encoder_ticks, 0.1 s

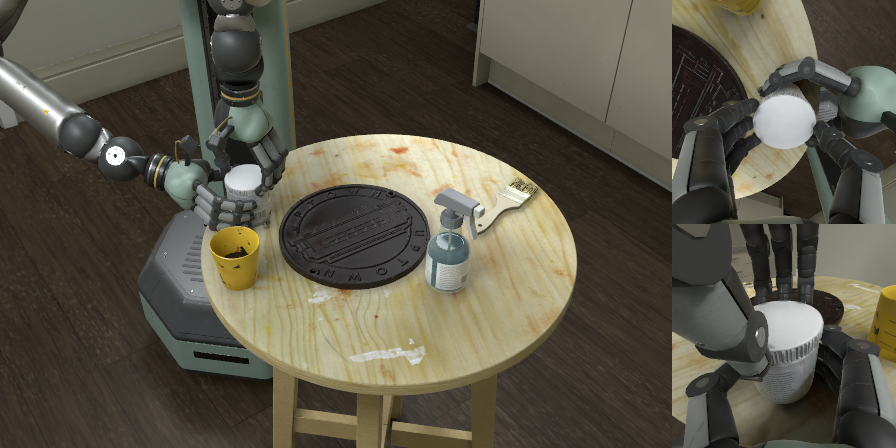R joints 49 24 -86 91 -12 12 137, 474 191 793, 6 97 -22, 100 -6 0, 60, tips 0 -42 145, 23 32 146, 0 35 146, -23 37 146. L joints 119 35 -130 118 -58 11 -118, 470 188 846, 0 -2 -100, -27 -96 2, 67, tips 0 43 145, 23 -36 146, 0 -41 146, -23 -33 147. Torso joints 651. Camera 1511 542 1655, -75 -15 -65, -18 98 -2
2604,2325,1073,3079,1915,2190,3607,60,0,-42,145,23,32,146,0,35,146,-23,37,146,3398,2445,567,3385,1386,2168,704,67,0,43,145,23,-36,146,0,-41,146,-23,-33,147,651

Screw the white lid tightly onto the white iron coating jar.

2605,2324,1073,3075,1912,2198,3608,60,0,-43,145,23,33,146,0,36,146,-23,38,146,3398,2446,566,3385,1387,2168,698,67,0,44,145,23,-37,147,0,-42,146,-23,-34,147,651
